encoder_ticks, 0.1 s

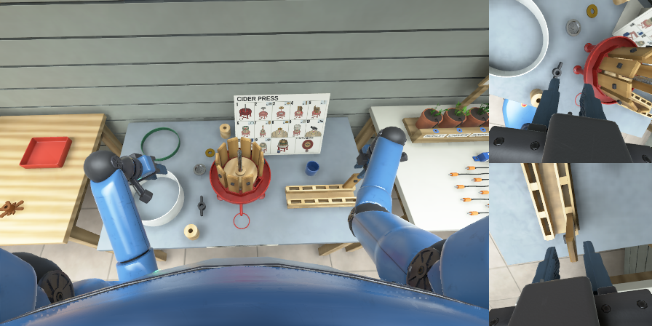R joints 31 23 65 0 -88 -122, 501 -470 195, 0 0 -100, 100 1 0, 34. L joints 19 -6 126 19 -102 9, 443 262 349, 37 -22 -90, 28 -90 33, 30. Torso joints 842. Base. Camera 96 -3 1029, 48 -2 -88, -3 -100 0
2402,2309,2791,2049,1043,662,34,2262,1985,3482,2269,884,2146,30,842,0,0,2048

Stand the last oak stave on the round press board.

2413,2321,2769,2047,1055,657,34,2263,1985,3481,2270,884,2145,30,842,0,0,2048
